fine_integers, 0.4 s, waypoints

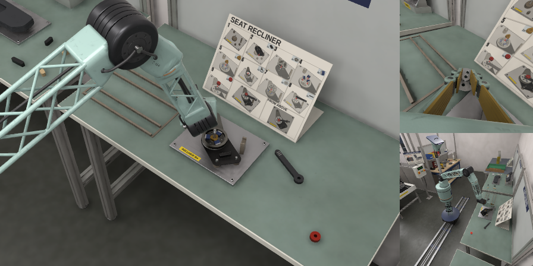R 892 -502 925, 77 16 -62, 21 -98 0, 25. Base. Camera -339 -709 2242, 63 10 -77, 16 -99 0
89199,-50244,92492,-27311,-2855,-13302,2541,0,0,0

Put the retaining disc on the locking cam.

88824,-50406,94373,-27398,-2620,-13352,1632,10,10,-2
